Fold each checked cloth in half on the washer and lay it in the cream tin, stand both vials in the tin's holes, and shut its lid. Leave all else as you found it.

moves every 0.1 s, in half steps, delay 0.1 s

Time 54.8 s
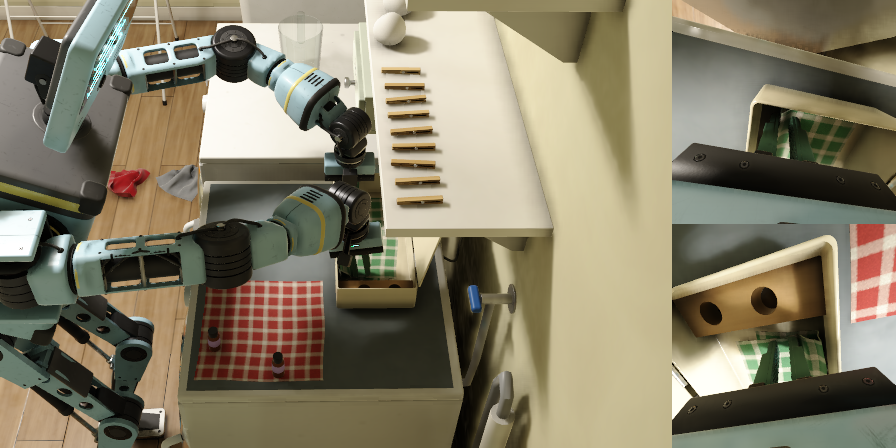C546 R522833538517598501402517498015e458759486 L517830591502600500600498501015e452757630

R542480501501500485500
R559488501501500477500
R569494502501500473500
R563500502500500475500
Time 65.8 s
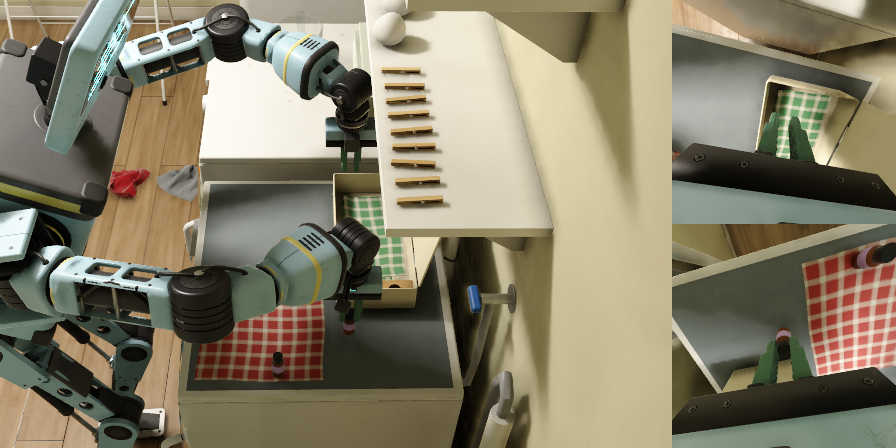C546 R516817496500600500400500499017e455747451 L517805591502600500600498501015e450744631

R519526500 L498500499
R506518500500500500510
hold
R500504500500500500516
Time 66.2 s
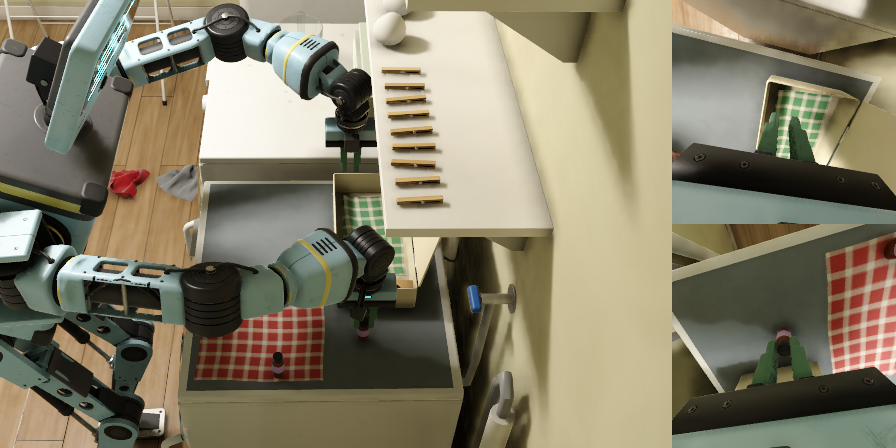C546 R521823496500600500400500499024e457752456 L516805591502600500600498501015e450744631

hold
hold
hold
R500502500500500500505
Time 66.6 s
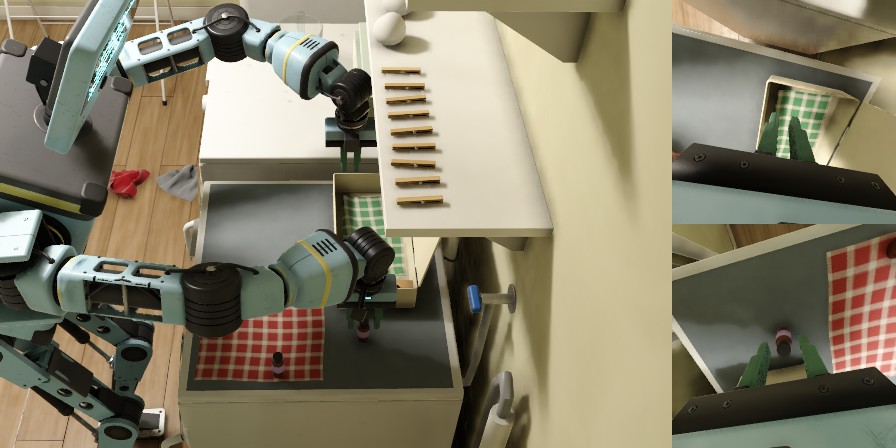C546 R521823496500600500400500499040e457752456 L516805591502600500600498501015e450744631

hold
R500500500
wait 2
R500490500
R498480499
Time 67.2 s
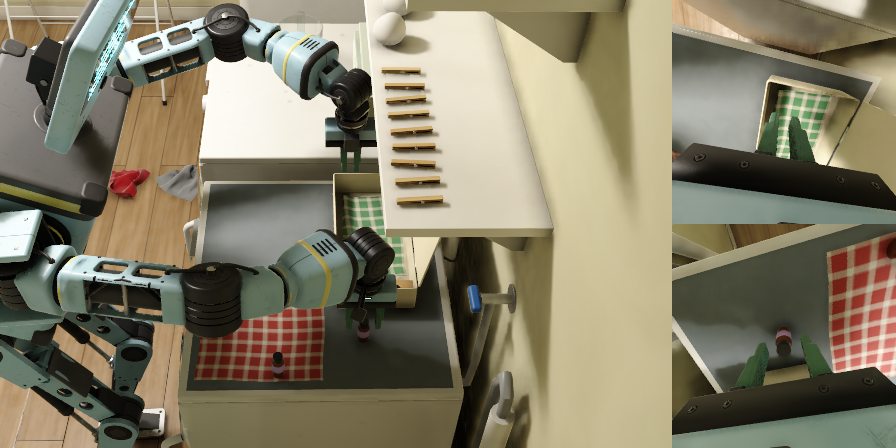C546 R521823496500600500400500499045e457752456 L516805591502600500600498501015e450744631

R492464497
R485456495
R466458487e484460461
R444470479500500500503
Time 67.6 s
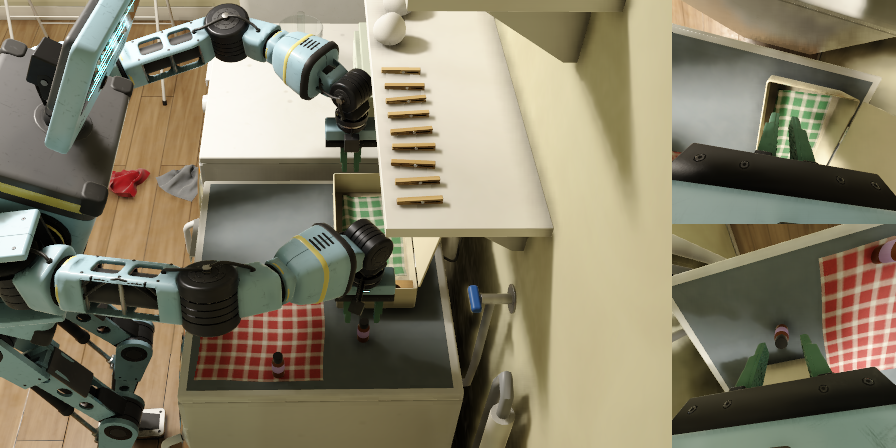C546 R520817496500600500400500499045e456748454 L517805591502600500600498501015e450744631

R424482468
R409496463
R403500462
R405500462
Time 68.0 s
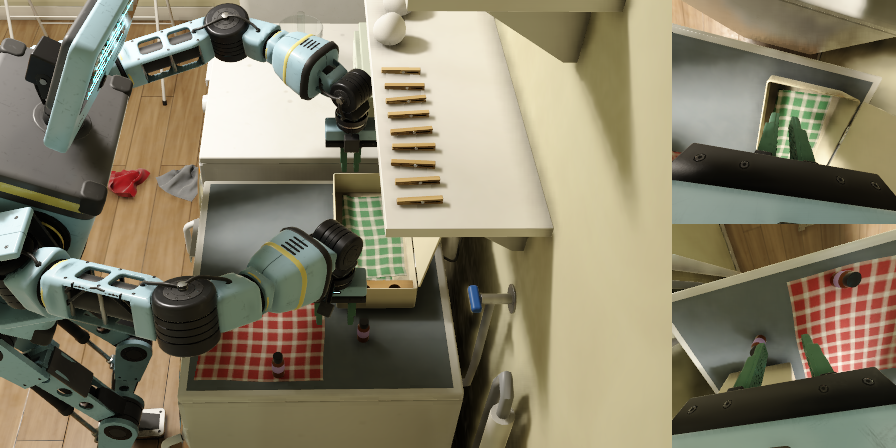C546 R504812490501600500400501499048e448741438 L516805591502600500600498501015e450744631

R411500464e452486436 Le500500500
R422502470
R442502477
R465500486
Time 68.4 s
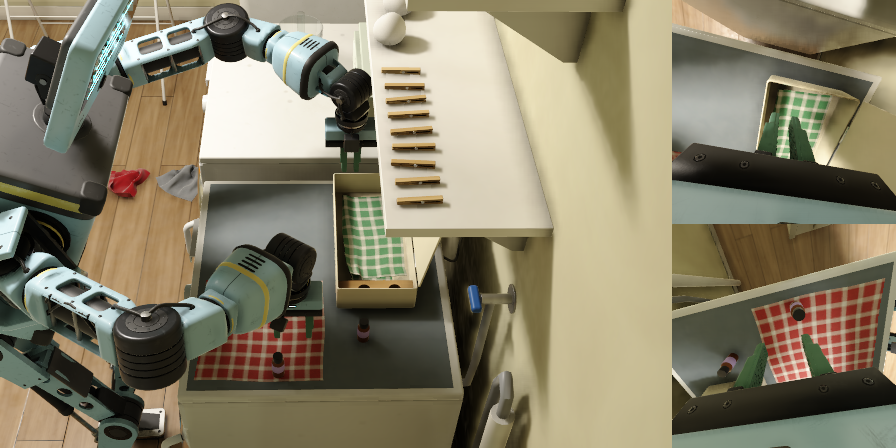C546 R485812482501600500400501499048e438738423 L516805591502600500600498501015e450744631

R483500494
hold
hold
hold
hold
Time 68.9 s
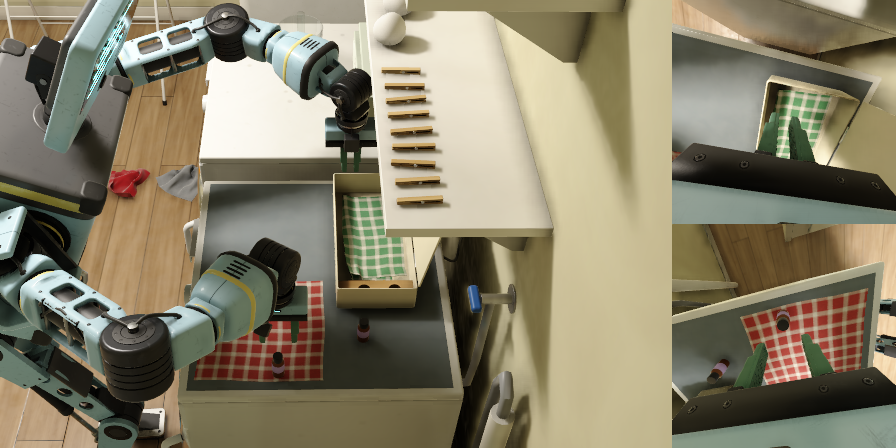C546 R480812480500600500400500499048e435738419 L516805591502600500600498501015e450744631

R499508491500500500497
R496518482500500500492
R495532477
R495538477
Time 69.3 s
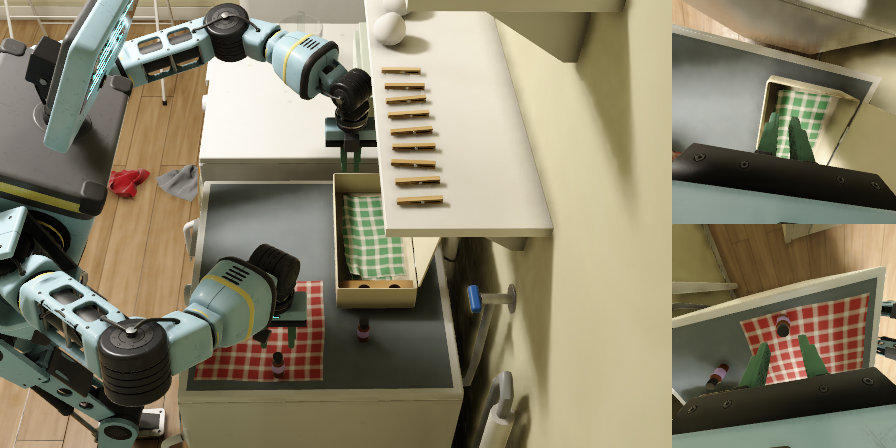C546 R480815478500600500400500499040e434740418 L516805591502600500600498501015e450744631

R496536486
R499530496500500500485
R500520500
R500508500
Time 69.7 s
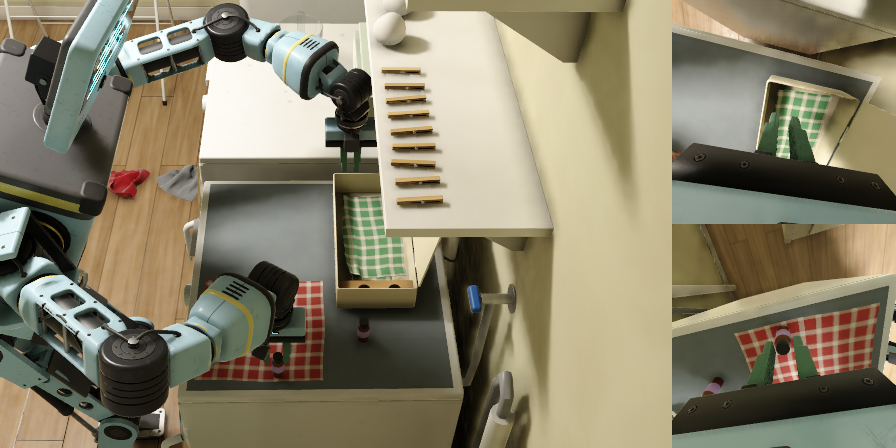C546 R479822475500600500400500499025e433743416 L516805591502600500600498501015e450744631

R500502500
R500502500500500500487
hold
R500500500
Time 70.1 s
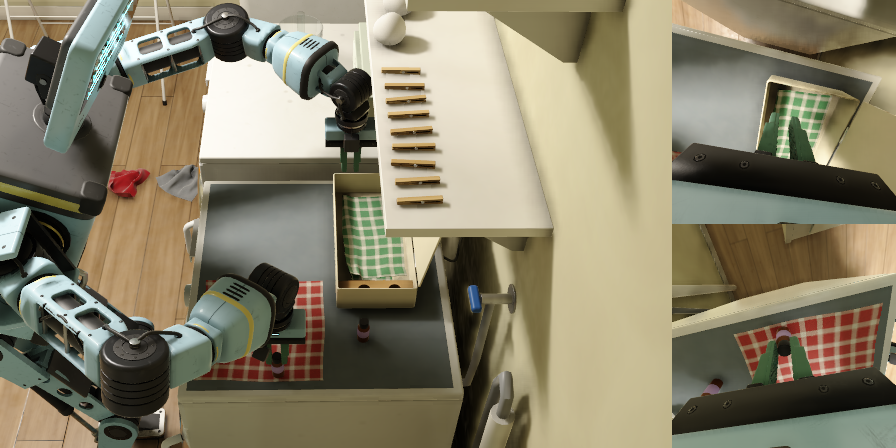C546 R479823475500600500400500499017e434744417 L516805591502600500600498501015e450744631

hold
R500500500500500500492
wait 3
R500490500
R504480499e499486502
R522468503e505480510
R543462504
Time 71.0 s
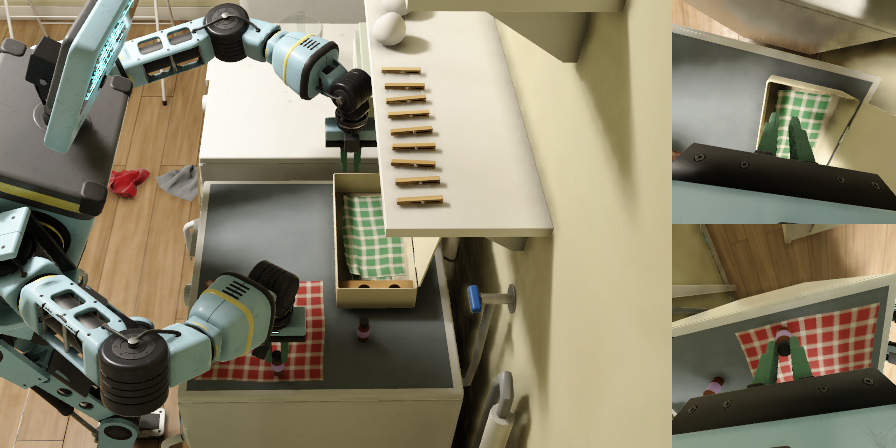C546 R479821475500600500400500499017e433743417 L517805591502600500600498501015e450744631

R571470507
R594484510
R606494512
R606500510
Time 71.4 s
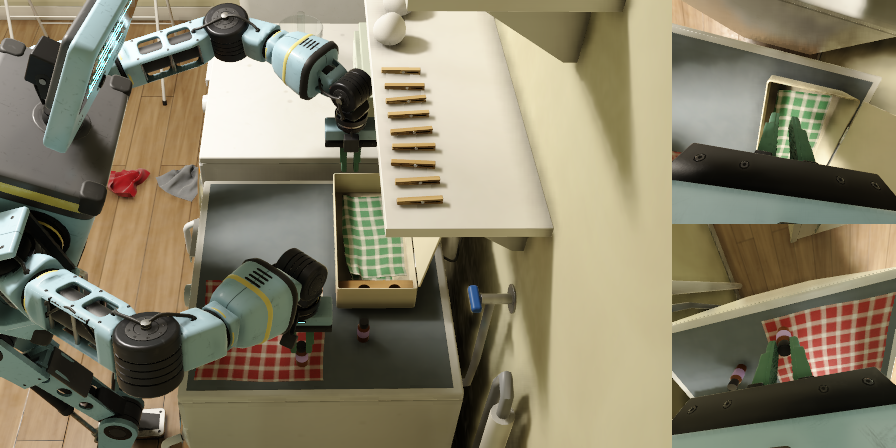C546 R494815477500600500400500499017e440741424 L516805591502600500600498501015e450744631

R600512510e549522573
R588522508e543522573
R566530505
R544534502
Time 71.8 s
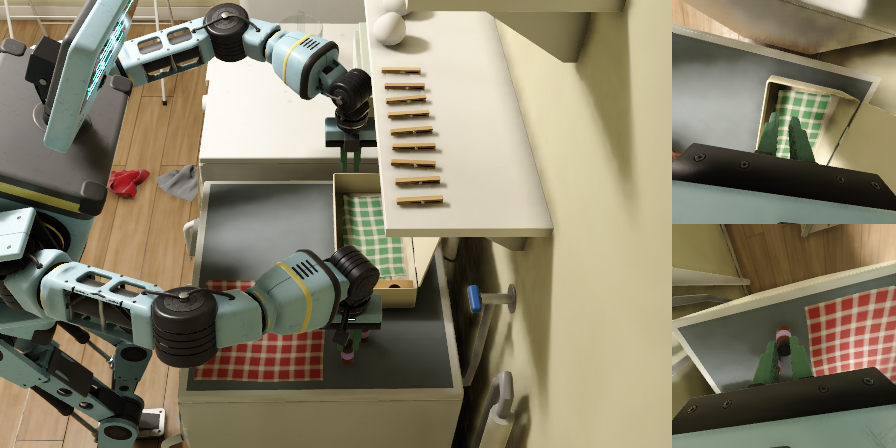C546 R515817479500600500400500499017e450746440 L517805591502600500600498501015e450744631

R523528501
R510520501500500500510
R503512499
hold
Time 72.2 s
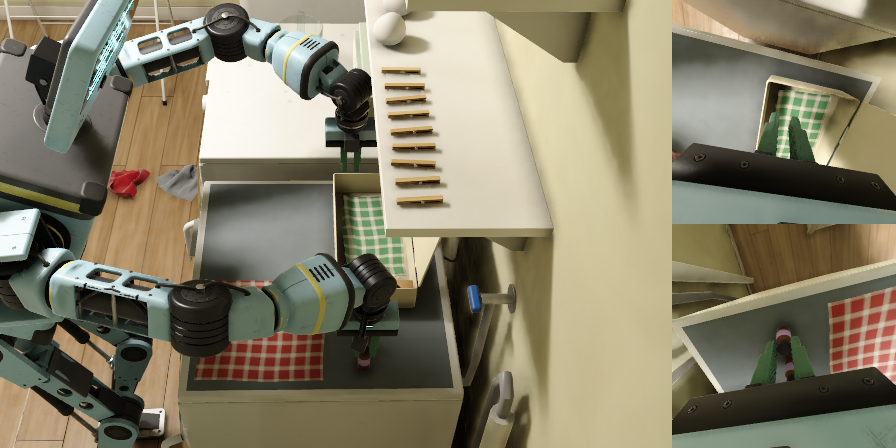C546 R521823479500600500400500499027e453751446 L516805591502600500600498501015e450744631

hold
hold
R500500500500500500490
hold
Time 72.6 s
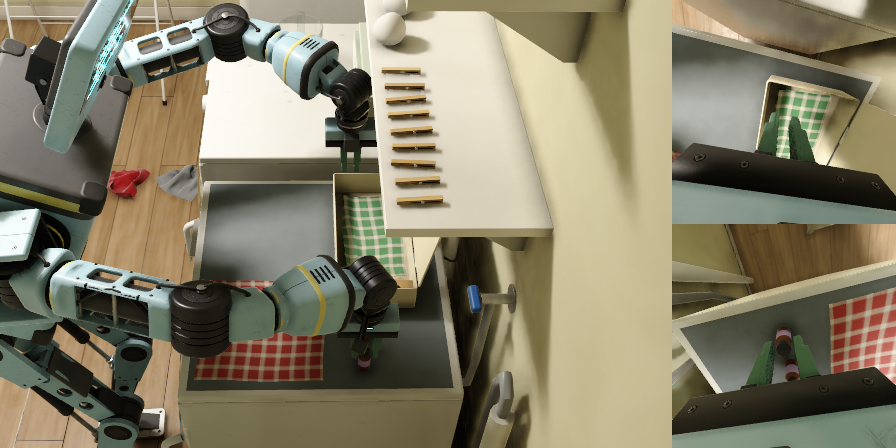C546 R521823479500600500400500498027e453751446 L516805591502600500600498501015e450744631

hold
R500500500500500500521
hold
hold
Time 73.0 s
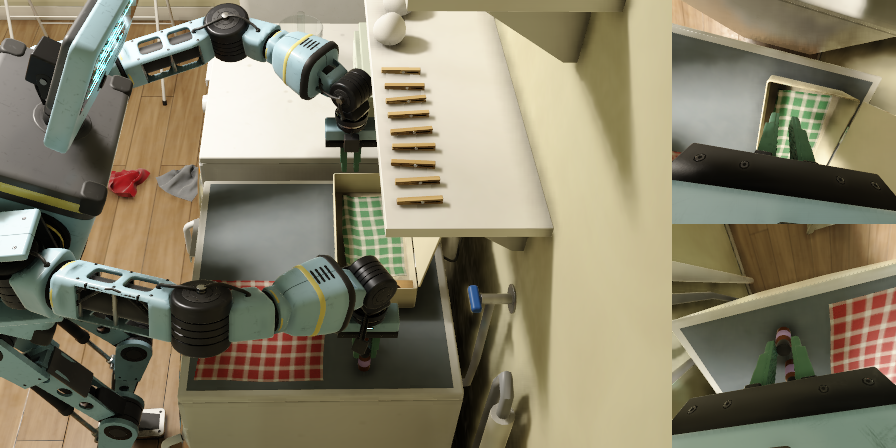C546 R521823479500600500400500498028e453751446 L516805591502600500600498501015e450744631

hold
R500500500500500500506
hold
hold
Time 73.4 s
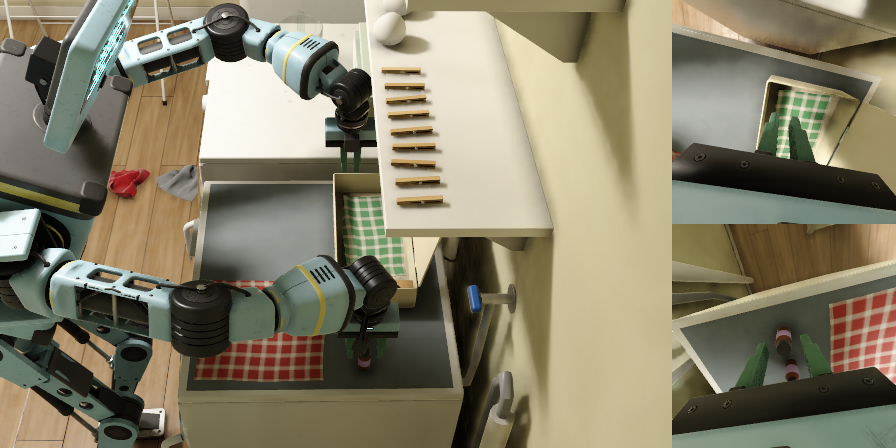C546 R521823479500600500400500498045e453751446 L516805591502600500600498501015e450744631

hold
R500490500
R500480500
R496464501 L497500495
R489458501 L492502487500500500503
R477460499 L478504470
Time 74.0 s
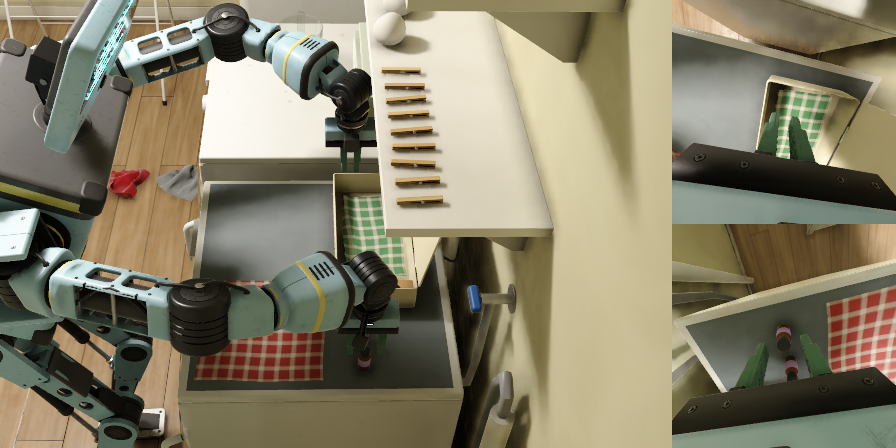C546 R521819479500600500400500498045e453749445 L516805591502600500600498502015e450744631

R463472498 L463508452500500500506
R448488498 L450510435
R438500496500500500500 L442512422499500502505
R434504497 L439512417
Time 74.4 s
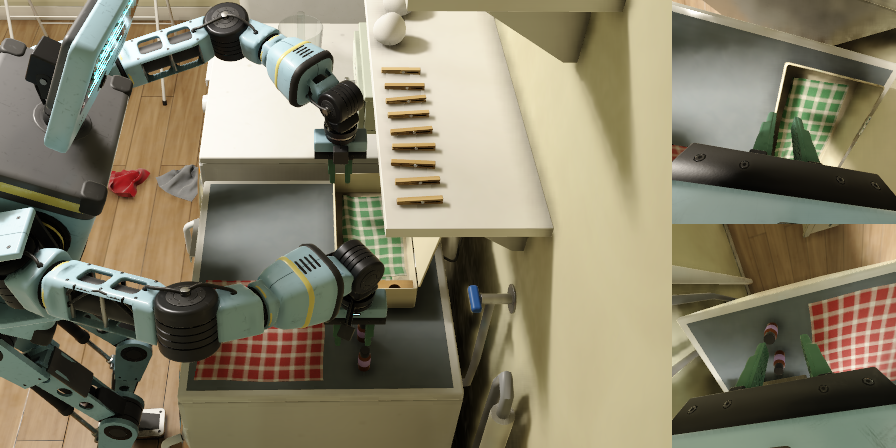C546 R513813479500600500400500498045e449744438 L509807581502600500600498502022e450743631

R434504497 L439512417499500502504
R434504497e471486461 L439514417e509490467
R435506498 L439514418499500502505
R435506498 L437512418
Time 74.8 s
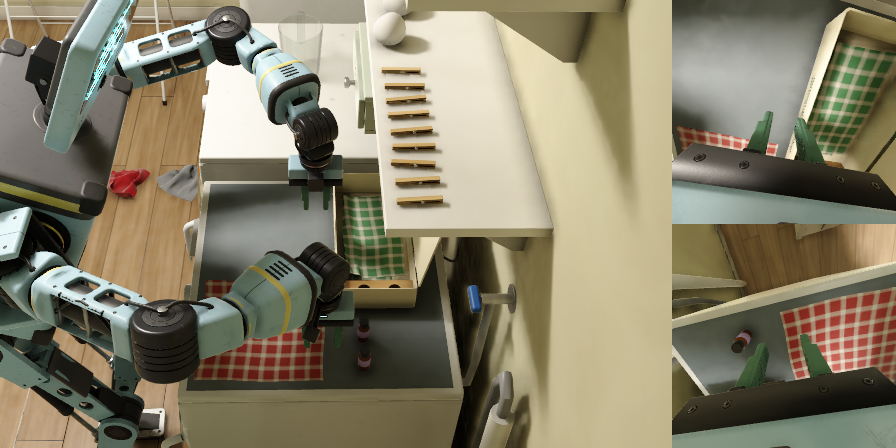C546 R499814478500600500400500498045e442741428 L496810563501600500600499501031e452742625

R434506497 L438512414500500500504
R434504497 L437514416
R435506498 L439514418499500502504
R440506497e473492474 L445512425
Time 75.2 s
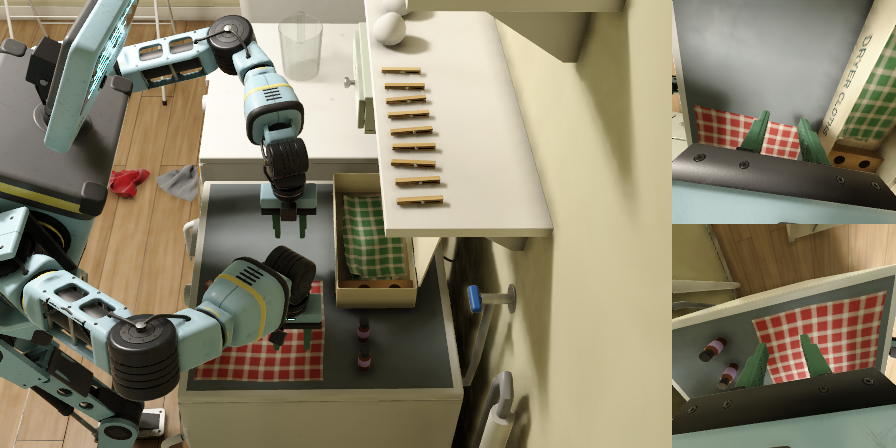C546 R485815478500600500400500499045e436740420 L483812545501600501600499502040e454742614

R448504499e479496480 L451510433
R462502500e485498487 L464506450
R475504498 L478506470
R489500501 L492502487
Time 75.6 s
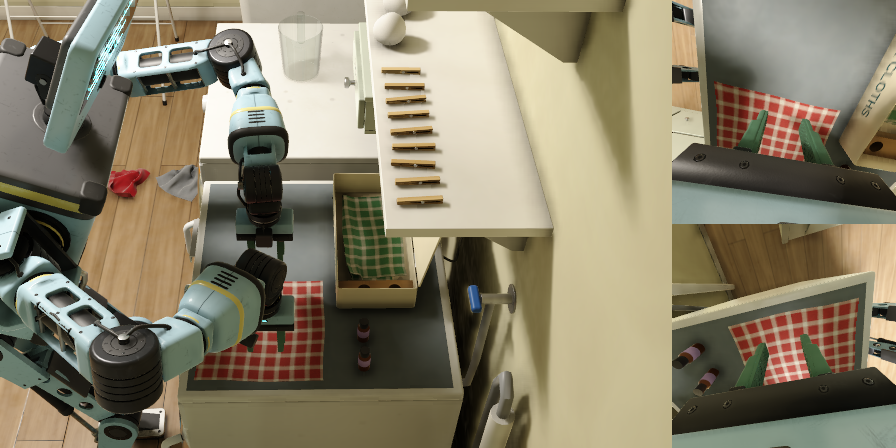C546 R473816477500600500400500499045e431740415 L472815530500600500600500502044e455742603

hold
R500500500
hold
hold
R497516495500500500497 L499516502
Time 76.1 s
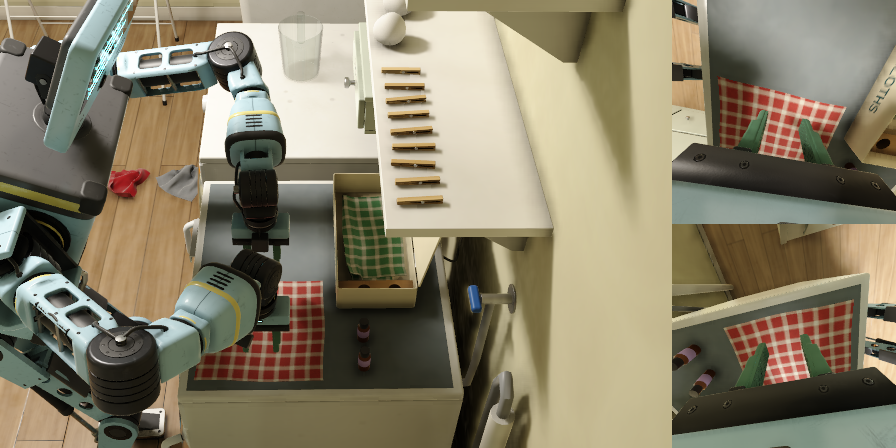C546 R472816477500600500400500498045e431740415 L471815529500600500600500502044e455742602

R494534492500500500493 L501534503500502500494
R492558487501502498500 L501558504
R489572484 L501572504
R490568486500502500500 L501568504500502500500
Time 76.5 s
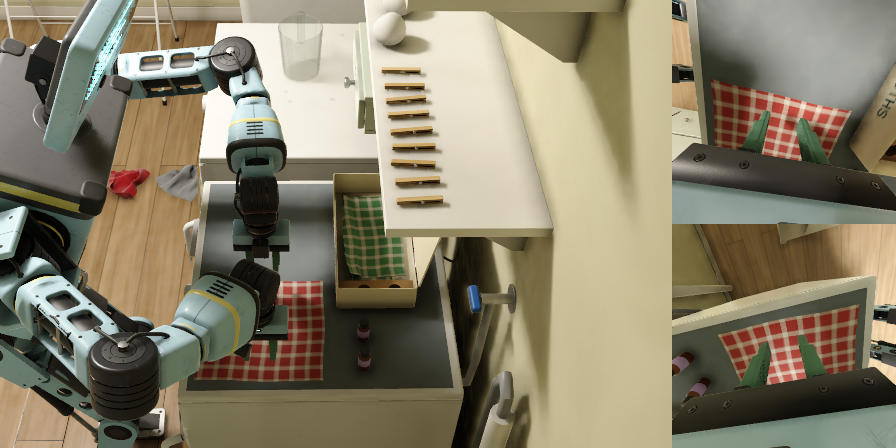C546 R471823475500600500400500499038e430743414 L471822529500600500600500501038e456746602

R494552492498502499500 L501552504e502522494
R499530497 L499530502
R498516499 L500516500
hold
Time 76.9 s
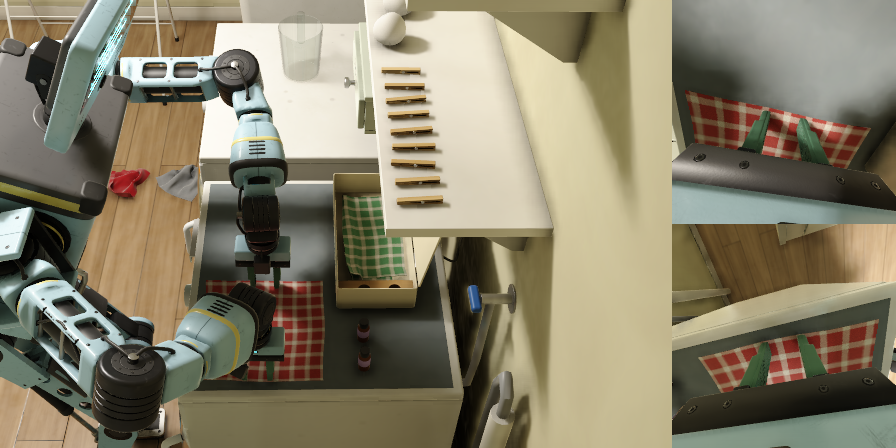C546 R469835473501600500400501500038e431748413 L471834530500600500600500500038e457752601

R500506500
R500508500502500501490 L500506500500500500490
R500506500500500500490 L500506500500500500490
R500506500500500500490 L500506500500500500490
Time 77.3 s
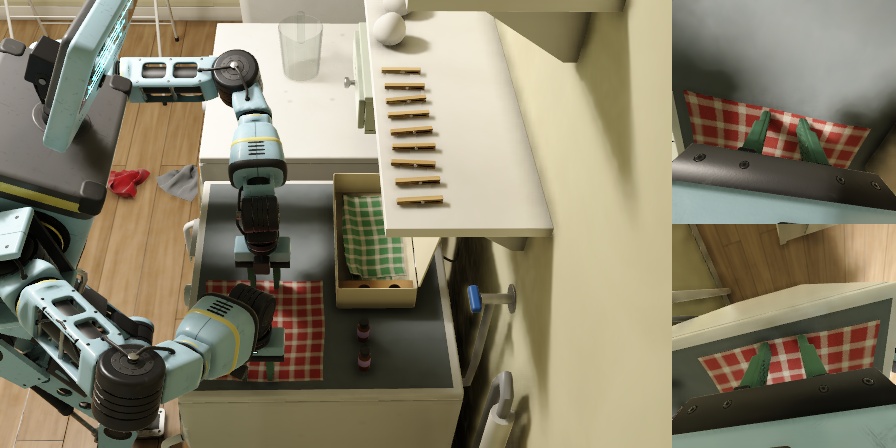C546 R469835474500600500400500500035e431749413 L471834530501600500600499500032e457752600

R503506499
L500506500500500500503
hold
R503506499501500498490 L500506500500500500490
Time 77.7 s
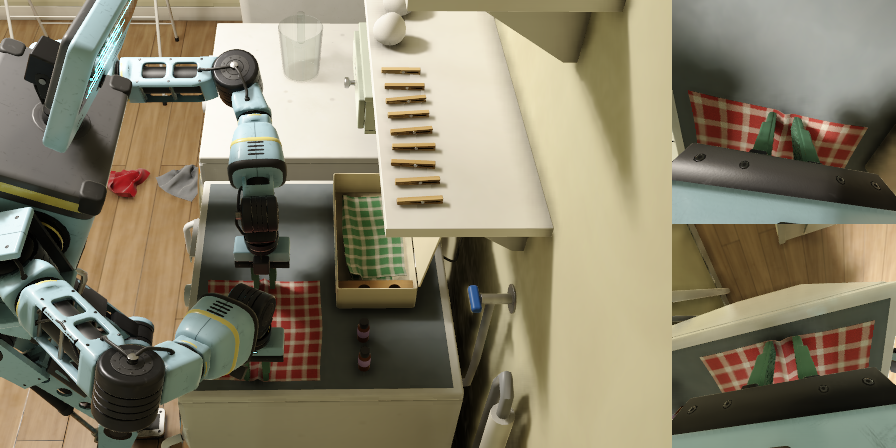C546 R469835474500600500400500500025e431749413 L471834530501600500600499500025e457752600

R503506499501500498490 L500506500500500500490
R503506499500500500494 L500506500500500500490
L502506501500500500495
hold
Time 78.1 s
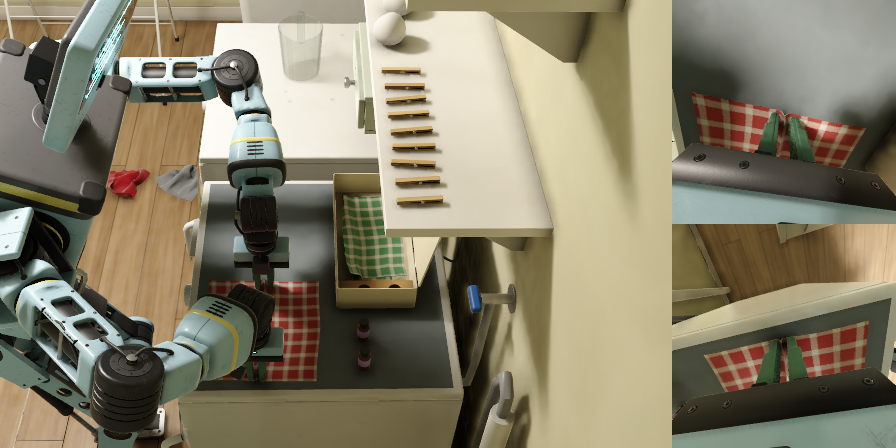C546 R469835474501600500400501500011e431749413 L471834530501600500600499500015e457752601

hold
R503506499500500500495 L502506501500500500495
R503506499500500500495 L502506501500500500495
hold
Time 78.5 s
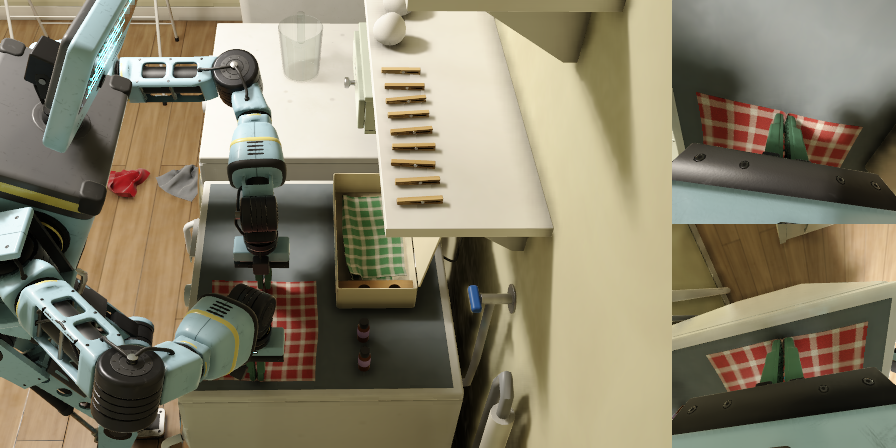C546 R469835474501600500400501500003e431749413 L471834530501600500600499500003e457752601

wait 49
R496496499e498490499 L499494502
R494480498 L496480501
R492456499 L489456501500500500495
R485438499 L483438501
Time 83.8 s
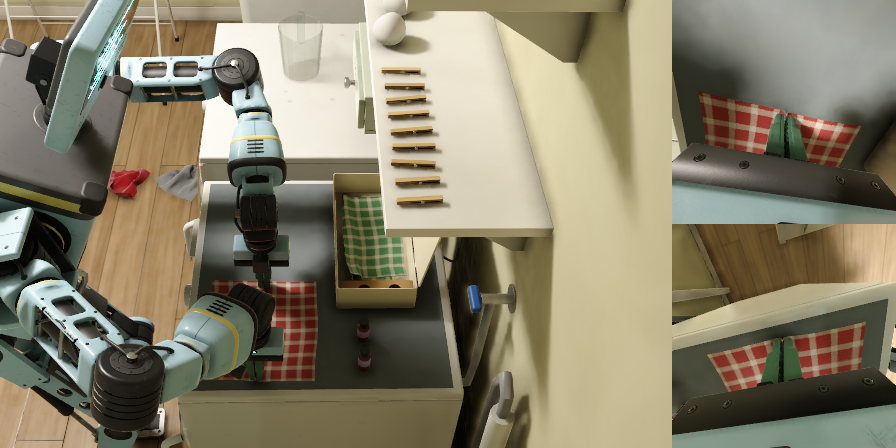C546 R469833473500600500400500500003e430747413 L471832530501600500600499500003e457751601

R481428500 L477428501
R477424501 L470424501
R473420499499498502500e471464486 L466422499501500503500
R473422499 L466422499501498503500
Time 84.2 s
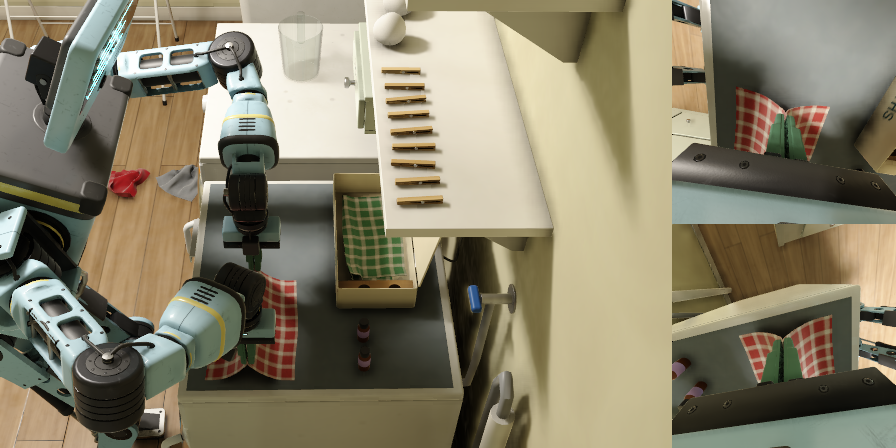C546 R465818473501600500400501500003e425742410 L466817530501600500600499500002e455742604

R485432501 L479430499
R502446501500498500500 L496446501
R523480499 L521480501
R542512499 L542512501e504508495
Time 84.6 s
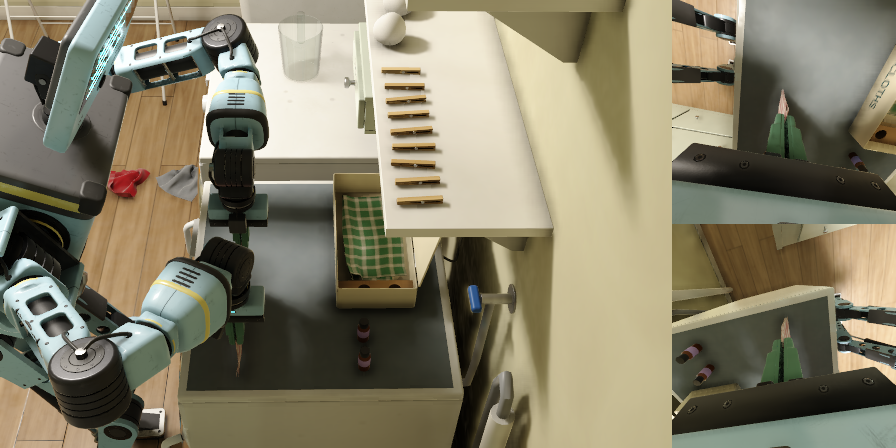C546 R462803473501600500400501499003e421736408 L461802530500600500600500501002e453734605

R551540500499500502500 L551542500
R552554501 L551556500
R551562500e536518525 L551562500
R551564500e534518524 L552562501
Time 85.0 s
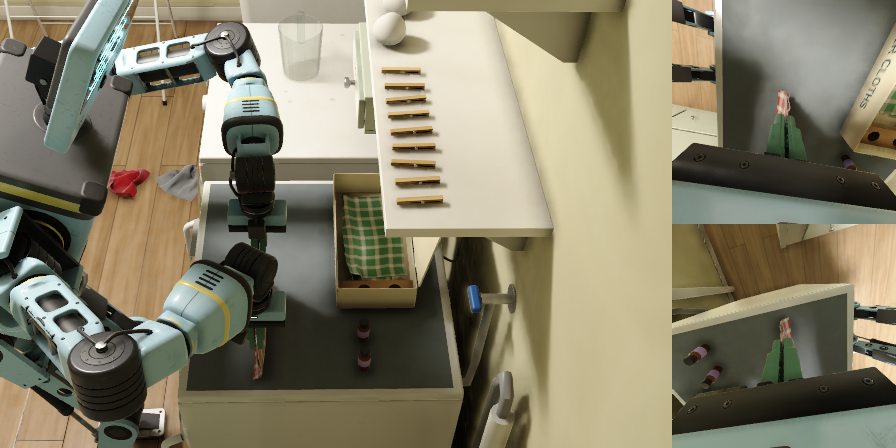C546 R472810473500600500400500498003e427738412 L471809530500600500600500501002e455739604

R552564501e537522527 L552564501
R552564501 L551564500
R548558501 L546560501
R540550501 L540550499
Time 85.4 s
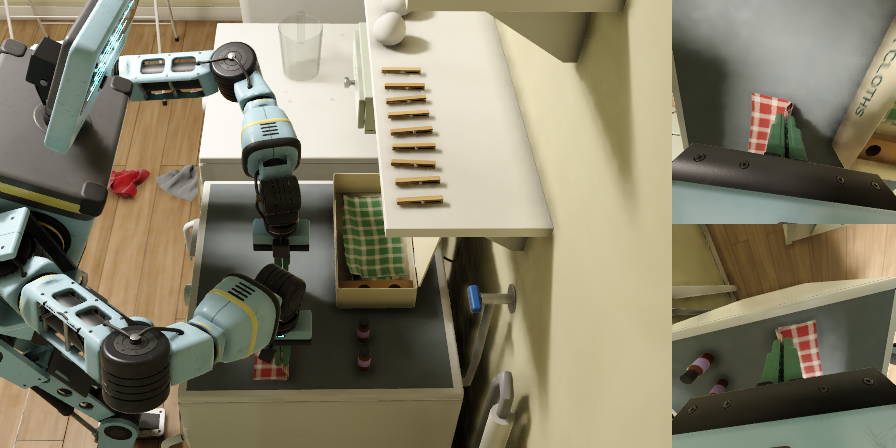C546 R483824474499600500400499498003e435743418 L482823530500600500600500501002e456749600

R530542499 L530542499
R522532499501500498512 L521532501500498500513
R513518500 L513520500
R506508500500500500523 L506508500498500499520
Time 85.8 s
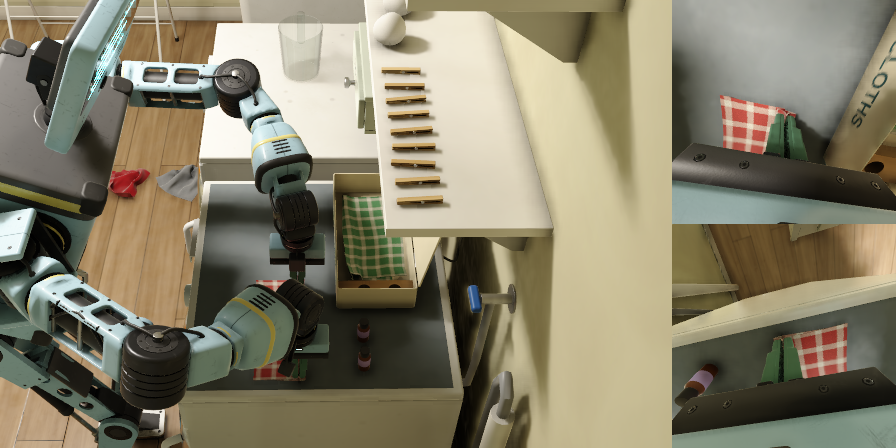C546 R490833474500600500400500498007e440749422 L489832530500600500600500502010e457756597

R504498501 L502498501
R502490501 L502490501
R506470500 L506472500
R508458501 L509458499
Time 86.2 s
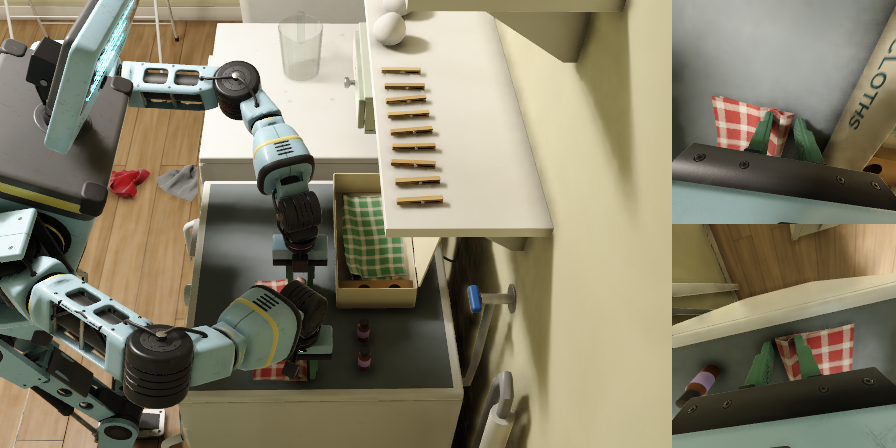C546 R491833474500600500400500498030e440749423 L490832530500600500600500501030e457756597

R508460501 L508458501
R504470499 L506470500
R503484499 L504486501
hold
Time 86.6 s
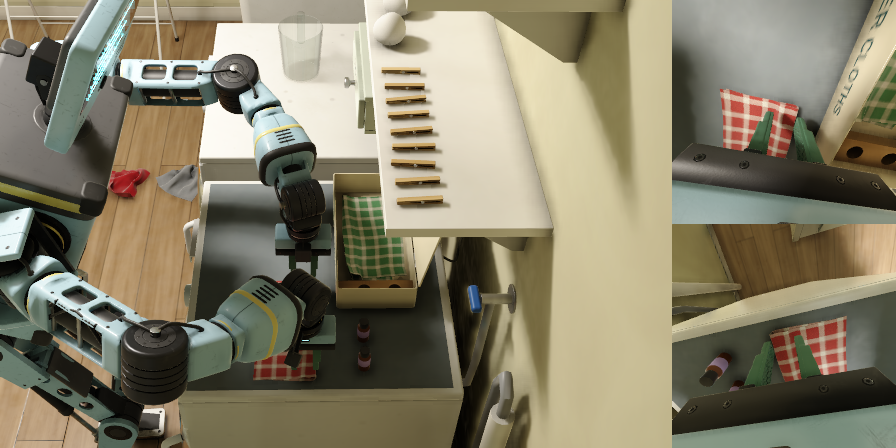C546 R493825474500600500400500498030e439746422 L492824530500600499600500502030e457752597

L500500500
hold
hold
R511516499 L513514500
R521532501500502500500e515510518 L525532502
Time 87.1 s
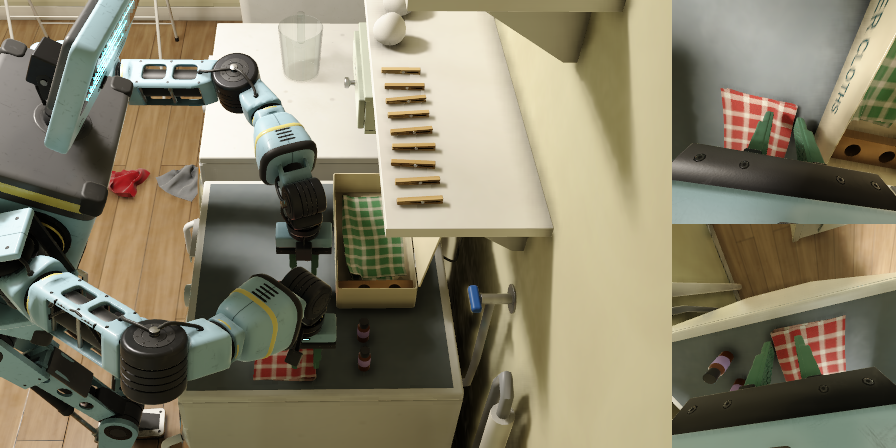C546 R493824474500600500400500498030e439745422 L492823530500600499600500501030e457752597

R525546500 L528546503502502501500
R523548501 L528548503
R513538500 L516538501
R504520499 L506520500
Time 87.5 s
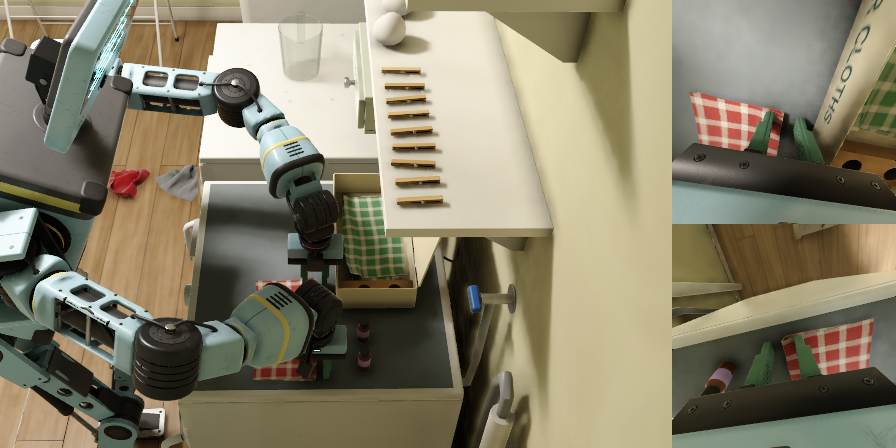C546 R498834474499600500400499499030e443749426 L498833531499600500600501501030e456758593

L500508500
R501506498500500500491 L500508500498500499491
R498508499 L496508499
R494506500499500497487 L494508500501500498487
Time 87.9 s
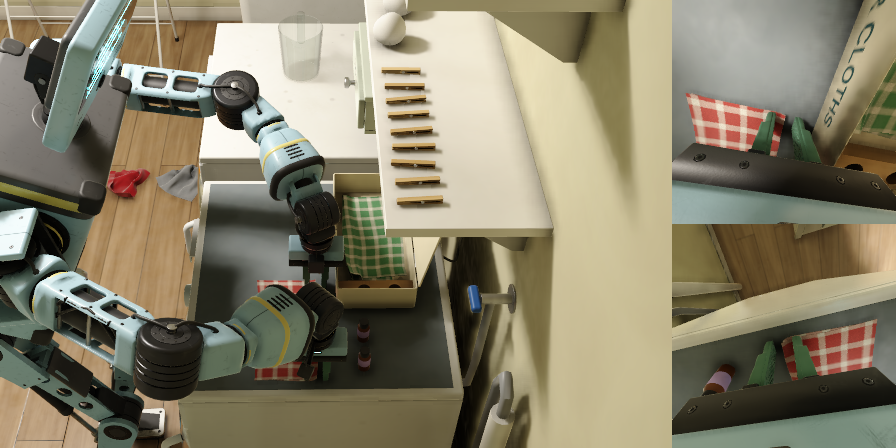C546 R498835474499600500400499499021e443751427 L498833531499600500600501501021e456760592

R492508499 L494508500
R494508498500500500494 L496508501500500500494
R490508499499500502494 L489508501500500500494
R490508499500500500500 L487512502
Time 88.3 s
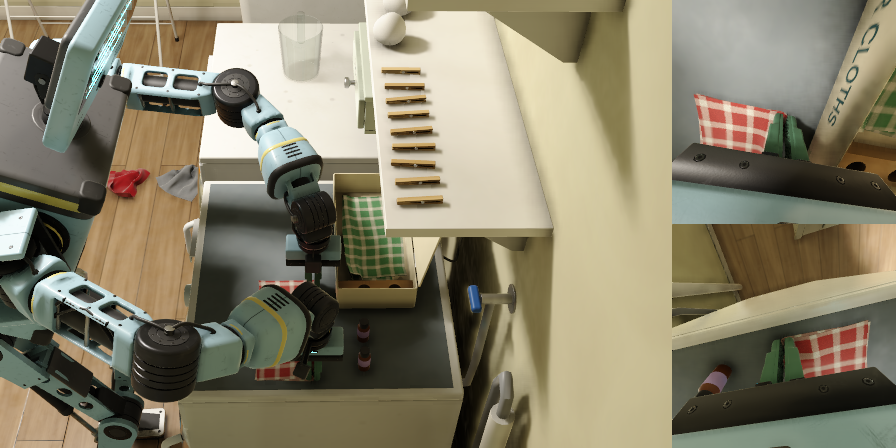C546 R496835474500600500400500499004e443750426 L497833531500600500600500500005e456759593

R490508499
hold
L495510503
hold
hold
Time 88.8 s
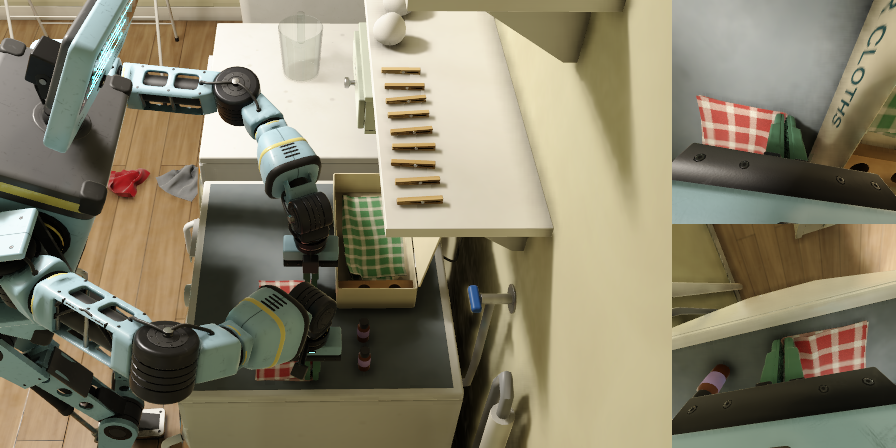C546 R496835474501600500400501499004e442750425 L496833531501600500600499500003e457758594

R492496497 L493498502
R488484498500500500500 L489486503501500498500
R487460500499500496500 L487462502501500496500e500464513
R485440499499500491500 L487440500500500494500
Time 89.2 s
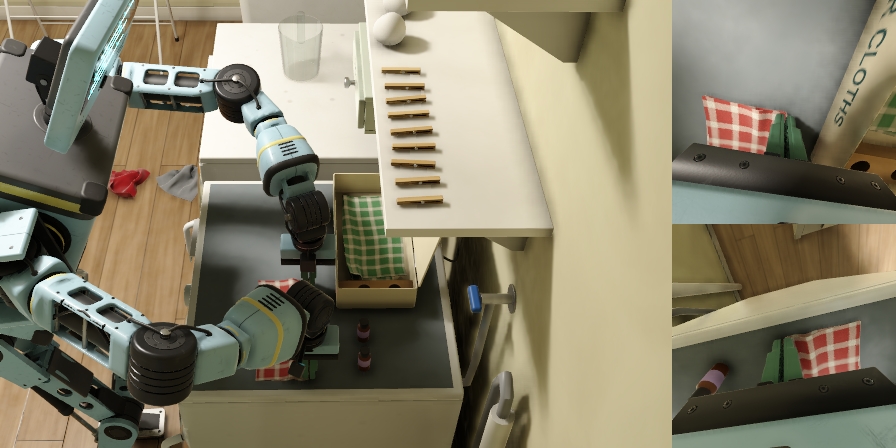C546 R494832474501600500400501499003e441749424 L494831531502600500600498500003e457757595

R488426498499500489500e472458476 L487426500499500489500
R490418499500500487500e470458475 L489418501501500485500
R492410499499500483500 L493408502501500484500
R494410500500500481500 L497408501502500482500
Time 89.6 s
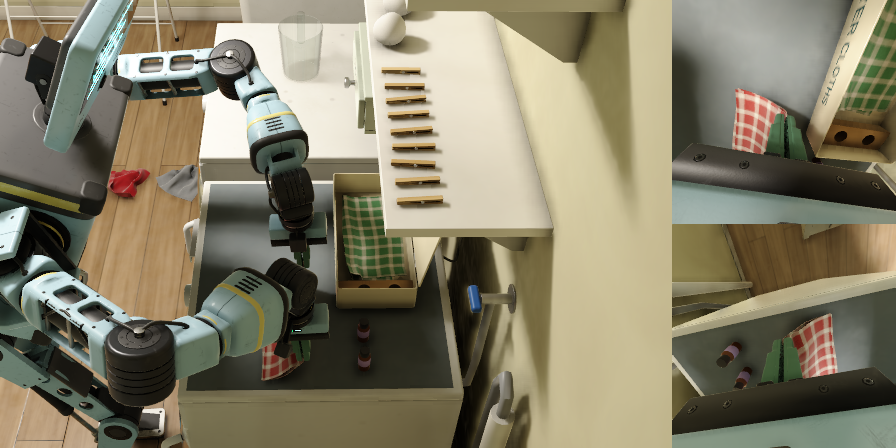C546 R492815474511599500401511499003e436741419 L492814531511599500599489500003e456745599

R498428499501500485500e473468485 L497428501501500485500
R498452499499500491500 L497454501501500492500
R500478500499500496500 L502478501499498496500
L502494501
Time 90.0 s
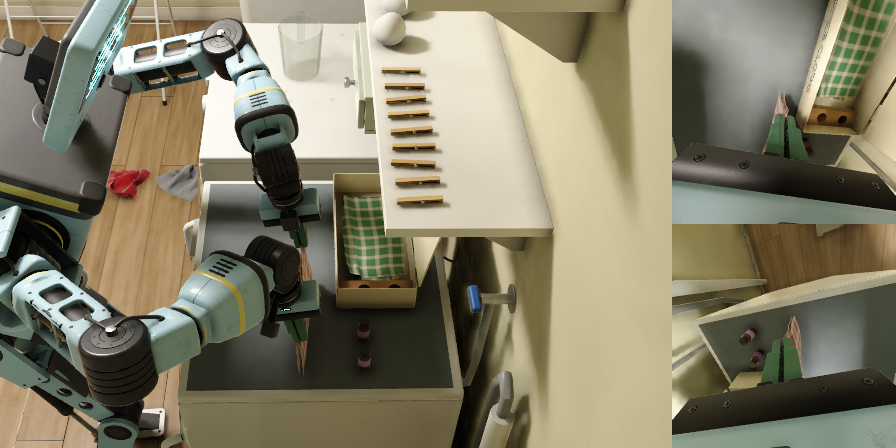C546 R491801474521598500402521499003e430735416 L491800531521598500598479500003e454735602

hold
R500500500
hold
hold
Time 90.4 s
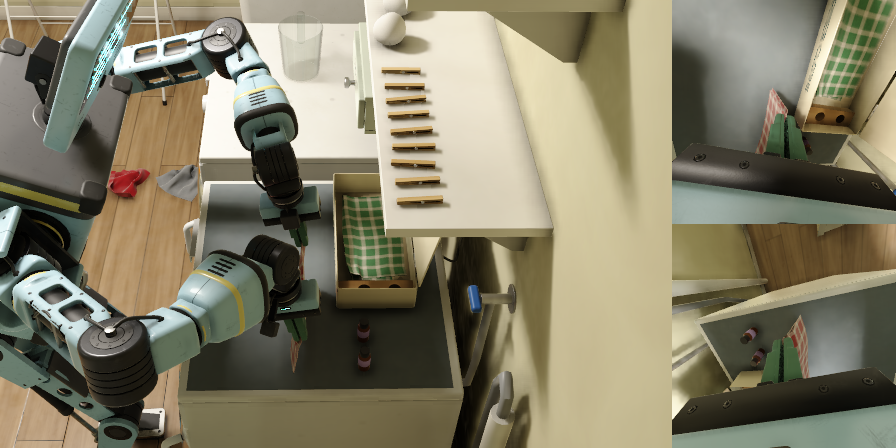C546 R491801474521598500402521499003e429735415 L491800531521598500598479501003e453734602

hold
hold
hold
hold
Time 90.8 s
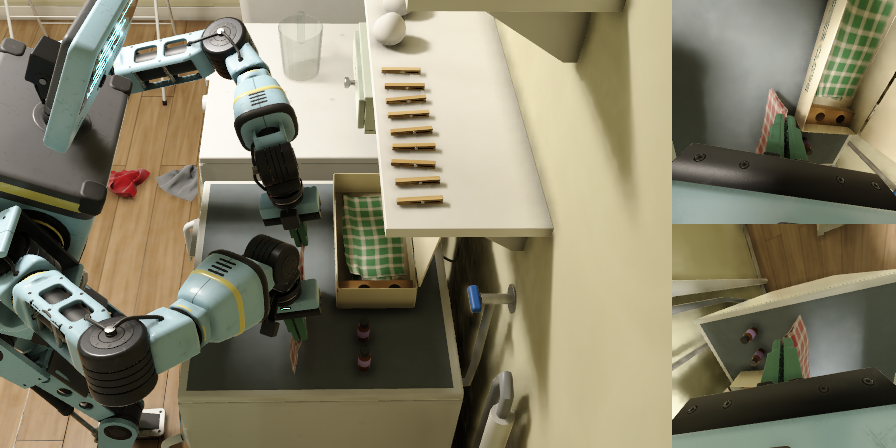C546 R491801474521598500402521499003e429735415 L491800531521598500598479501003e453734602

hold
hold
hold
R502492513499500497500 L502492513501500498500
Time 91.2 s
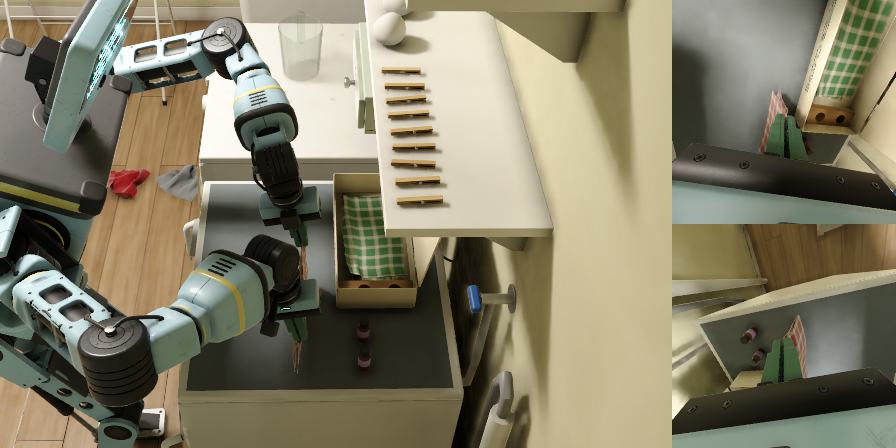C546 R491801474521598500402521499003e429735415 L491800531521598500598479501003e453734602

R507484530499500496500 L504484531501500496500
R511470556501500492500 L508470558501500492500
R514460578499500489500 L513458580500500487500
R516452592498500487500e535462560 L513452593500500487500
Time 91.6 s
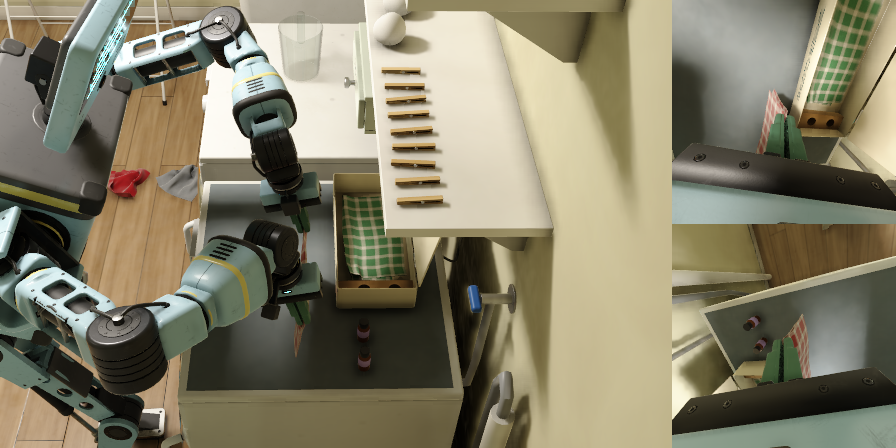C546 R493797483525597501403525499003e432733419 L493795540525597500597475501003e452732609

R519450595501500485500e533460566 L514452597500500487500e467470586
R523456596501500485500 L520458597500500487500e465474581
R527464595500500487500 L525464597502498488500
R535478598499500489500 L532478599501498490500
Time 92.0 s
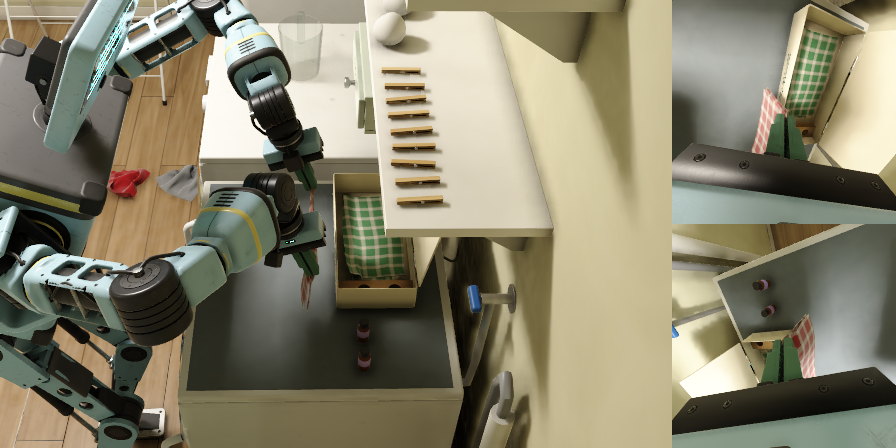C546 R497787503535594500406535499003e440725433 L496786560535594500594465501003e446726627

R541488600501500492500 L541490600501500492500
R548494598501498492500 L547494600501500492500
R552498591501500492500 L553496594501500492500
R566502573500500487500e524510586 L568502575502500488500
